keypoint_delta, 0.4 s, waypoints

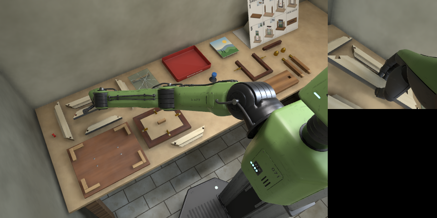R -321 1004 671, -6 100 6, -49 -8 87, 23, tips 15 28 124, 23 66 125, 7 66 126, -10 43 56. Base. Camera 1922, 1 84 54, 100 -1 0

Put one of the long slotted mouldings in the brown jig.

R621498419494499514519502492t501517495i499492498m499490496r500500500 B500500500
